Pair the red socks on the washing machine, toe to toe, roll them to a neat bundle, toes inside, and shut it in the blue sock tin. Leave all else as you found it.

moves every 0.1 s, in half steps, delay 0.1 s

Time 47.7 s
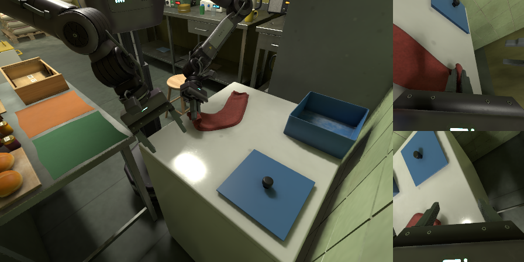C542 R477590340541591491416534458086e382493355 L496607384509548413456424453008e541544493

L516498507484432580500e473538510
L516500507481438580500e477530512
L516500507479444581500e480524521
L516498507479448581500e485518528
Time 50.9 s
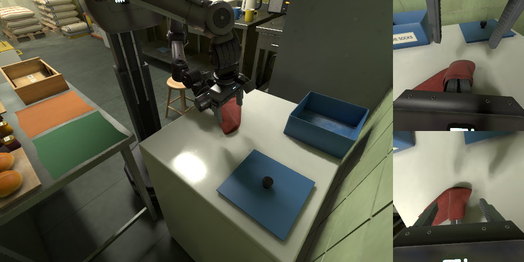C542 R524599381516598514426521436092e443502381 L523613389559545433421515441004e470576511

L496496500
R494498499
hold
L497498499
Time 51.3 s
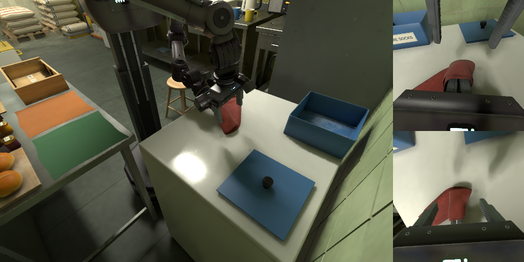C542 R524599381516598514426521436092e442502381 L523613389559545433421516441004e470576511

hold
hold
R497498502
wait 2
R499512503
R502528503
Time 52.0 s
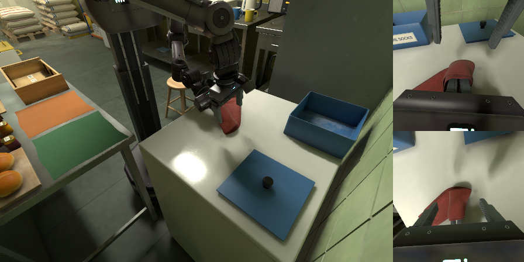C542 R524599381516598514426521436092e443503381 L523613389559545433421516441004e470576511

R505544504
R508552505
R509550506
R506542506
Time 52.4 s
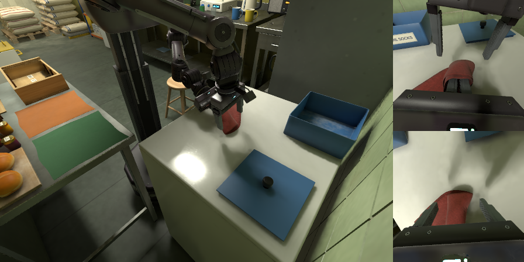C542 R526610382515598514426521436092e447511387 L523613389559545433421516441004e470576511

R500530504
R498520504
R498508501
hold
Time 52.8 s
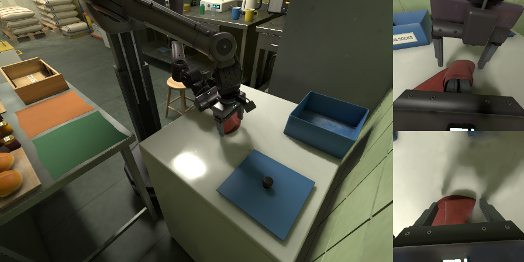C542 R527616382516598514427521436092e448516390 L523613389559545433421515441004e470576511

hold
R496498500500500500460
R496498500500500500460
R496498500500500500460
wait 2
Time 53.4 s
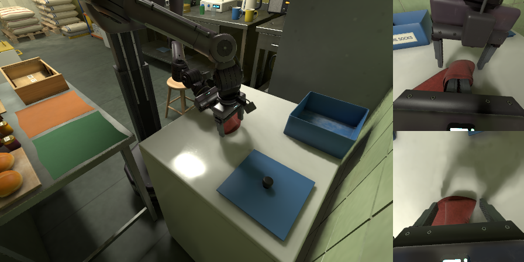C542 R527616382515598514427521436081e448516390 L523613389559545433421516441004e470576511

R495498503500500500460
R497498502499500498460
R496496500499502498490
R496496500500502500490
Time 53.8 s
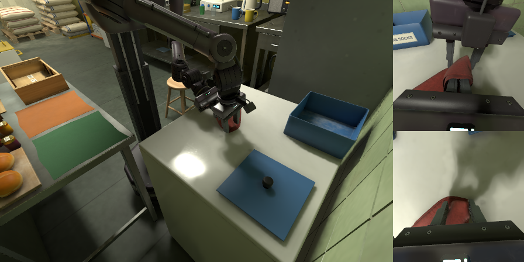C542 R527616382516598514427521436030e448515389 L523613389559545433421515441004e470576511

R496498500500500500490
R497500502500498500490
R497498502500500500490
R495498503500500500490
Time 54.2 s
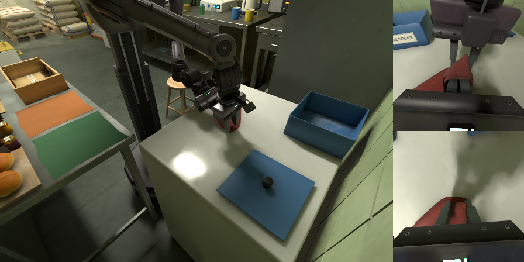C542 R527616382516598514426521436032e448515390 L523613389559545433421516441004e470576511

R494498501500500500490
R496498500500500500491
R496498500500500500490
R497498502500500500490
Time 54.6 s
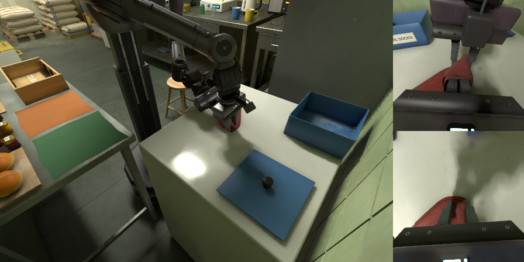C542 R527616382516598514426521436018e448515390 L523613389559545433421515441004e470576511

R496498500500500500495
R494498501500500500494
R495498503500500500493
R497498502500500500494
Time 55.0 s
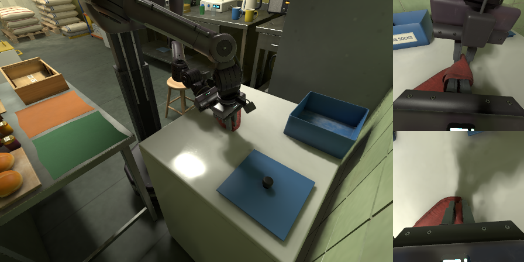C542 R527616382516598514426521436008e448515390 L523613389558545432420515441004e470576511

hold
hold
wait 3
L498498501500498500510
L498498501500498500508
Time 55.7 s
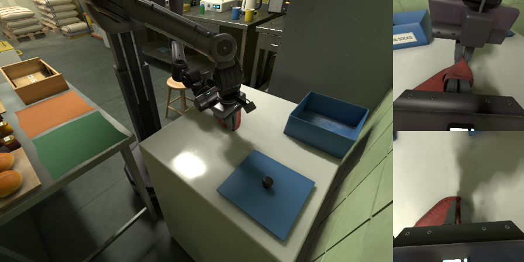C542 R527616382516598514426521436008e448516390 L523613389558545433420515441004e470576511

hold
hold
hold
hold
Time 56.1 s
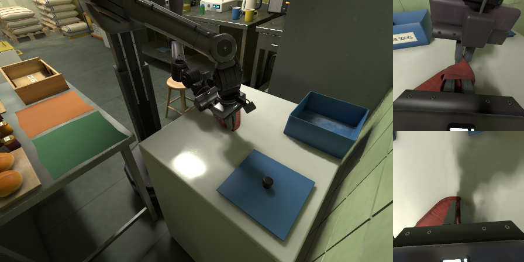C542 R527616382516598514426521436007e448516390 L523613389559545433421515441012e469576511

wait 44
L494494509
L483486522e468492513
L472478534e440484521
L462472542e434478526
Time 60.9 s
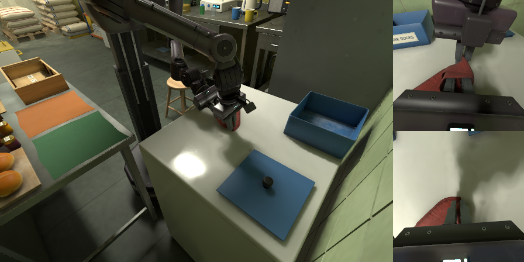C542 R527616382516598514426521436007e448515390 L521611392559545433421515441012e462574514

L462472542516510483500
R496498500 L468474536540530454500
L477482524558544434500
L490494511564548428500
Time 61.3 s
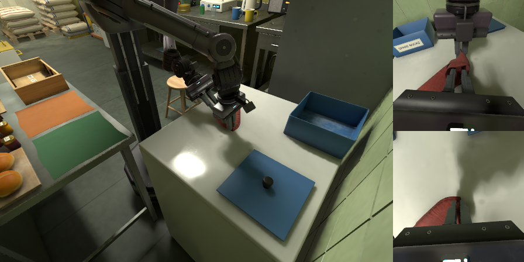C542 R527616382516598514426521436007e448516390 L513606400559545433420544459012e462571522

L497498502564550428500e563510503
L497498499563550426500
L497500499563550426500
L498500501564548428500
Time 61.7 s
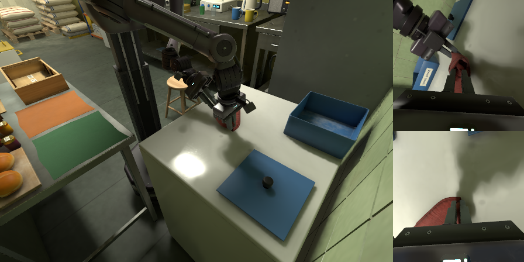C542 R527616382516598514426521436007e448516390 L513605401559545433461589525012e474573523

L498498501564548428500e556504489
L497498499564550428500
L497498499564550428500
L497498499563548426500
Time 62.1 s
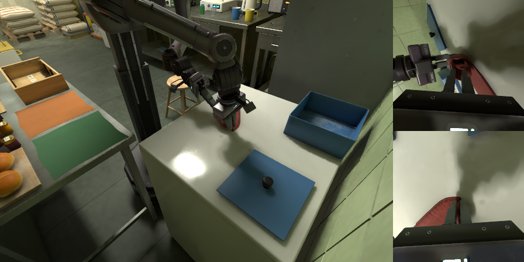C542 R527616382516598514426521436007e448516390 L513605401559546433525568569012e486573521

L498498501563548426500e546498483
L498498501564548428500
L498500501565550427500
L496500500565550427500
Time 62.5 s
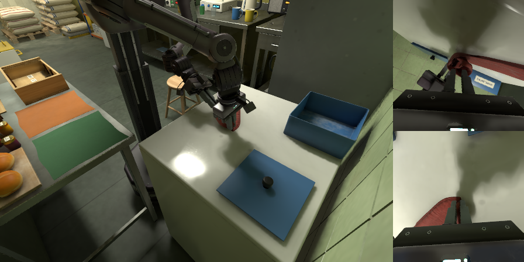C542 R527616382516598514426521436007e448515390 L513605401559545433570514571012e495572519

L496498500564548428500e540494480
L497498499562548429500
L498498501563550426500
L498498501564550425500
